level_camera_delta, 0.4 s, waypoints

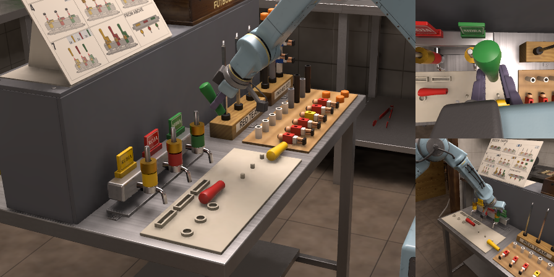R -4 575 1569, -53 78 33, 30 -20 93, 23. Base. Camera 741, -2 39 92, 100 4 0

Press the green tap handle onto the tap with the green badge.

R460459486505525548491 B500500500
